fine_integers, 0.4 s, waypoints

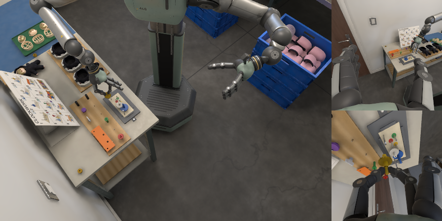R 432 -223 948, 27 30 -92, -56 82 10, 3, tips 0 -12 145, 23 86 142, 0 9 146, -23 87 141. L 438 344 1271, 52 -82 -25, -86 -51 -10, 126, tips 0 76 145, 23 -74 147, 0 -74 147, -23 -74 147. Base. Camera 1028 261 2175, -41 -10 -91, -21 98 -1
43241,-22296,94777,-7942,26576,3037,275,0,-1167,14454,2303,8581,14198,0,878,14648,-2303,8684,14130,43759,34388,127057,18119,-11263,14859,12610,0,7575,14485,2303,-7410,14652,0,-7410,14652,-2303,-7410,14652,0,0,0

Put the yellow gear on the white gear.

41346,-17215,92677,-7847,26608,3038,0,0,-309,14095,2303,8266,14298,0,-398,14072,-2303,8314,14310,43778,34451,127041,18109,-11274,14873,12610,0,7576,14485,2303,-7410,14652,0,-7410,14652,-2303,-7410,14652,-1,18,0
